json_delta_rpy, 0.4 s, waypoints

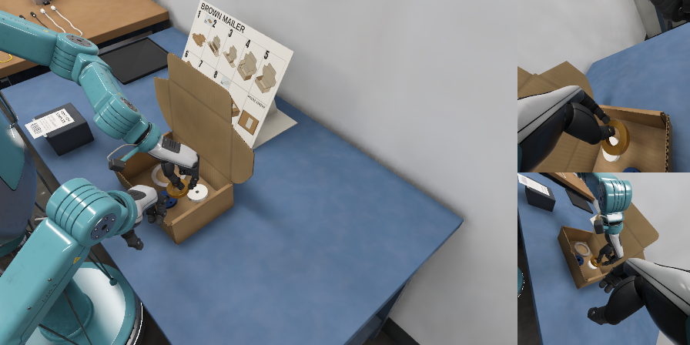R 358 -298 998, 1 0 -100, 64 77 0, 43, tips 15 18 125, 21 76 125, 4 76 125. L 465 -144 915, 3 -2 -100, -94 34 -3, 0, tips 15 -35 124, 16 -56 125, 6 -45 62. Base. Camera 390 -754 1597, 26 63 -73, 92 -38 0

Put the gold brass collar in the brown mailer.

{"right": {"position": {"x": 0.0, "y": 0.0, "z": -0.1}, "grip": 0.45, "thumb": {"thumb_x": 0.0, "thumb_y": -0.2, "thumb_z": 0.0}, "index": {"index_x": 0.0, "index_y": -0.1, "index_z": 0.0}, "middle": {"middle_x": -0.2, "middle_y": 0.8, "middle_z": -0.1}}, "left": {"position": {"x": 0.4, "y": 0.1, "z": -56.9}, "rotation": {"roll": 0.0, "pitch": 0.1, "yaw": 0.0}, "thumb": {"thumb_x": 2.2, "thumb_y": -19.3, "thumb_z": -7.9}, "index": {"index_x": 2.8, "index_y": 17.3, "index_z": -7.6}, "middle": {"middle_x": -0.1, "middle_y": 0.6, "middle_z": 0.5}}, "base": {"forward": 0.0, "left": -0.1, "turn_left": 0.0}}
